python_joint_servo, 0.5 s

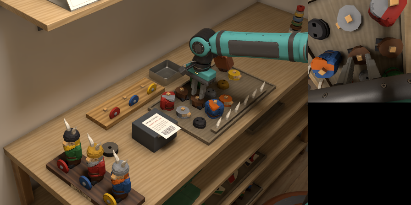R joints -14 -3 109 0 74 101, 603 137 63, 0 0 -100, 100 5 0, 28. Base. Camera -241 1190 1043, 57 -55 -61, -68 -73 3
arm.servo_j([-0.247, -0.048, 1.898, 0.001, 1.286, 1.771])
arm.gripper.move(0.028)
base.move(0.000, 0.000, 0.000)

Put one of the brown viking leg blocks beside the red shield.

arm.servo_j([-0.247, -0.045, 1.914, 0.001, 1.266, 1.771])
